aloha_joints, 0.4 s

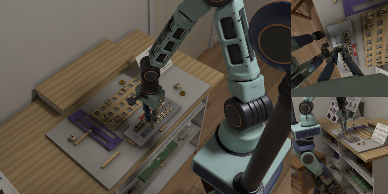R joints 24 28 38 135 -38 28 -45, 362 60 97, 0 0 -100, 100 -1 0, 15. Torso joints 393. Base. Camera -126 626 1095, 44 -49 -76, -76 -65 -2
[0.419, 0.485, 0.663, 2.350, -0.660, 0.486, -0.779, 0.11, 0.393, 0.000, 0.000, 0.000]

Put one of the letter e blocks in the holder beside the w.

[0.382, 0.510, 0.624, 2.348, -0.694, 0.461, -0.747, 0.06, 0.393, 0.000, 0.000, 0.000]
